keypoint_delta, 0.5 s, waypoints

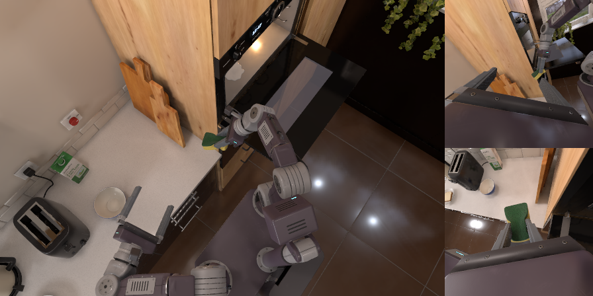R -25 1165 477, -55 84 0, 22 14 97, 36. L -216 958 199, 31 17 94, 70 62 -35, 110. Camera 1554, -1 93 36, 100 1 0

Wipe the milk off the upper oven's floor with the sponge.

R592431545492498539504491527 L500500500500500501500500501
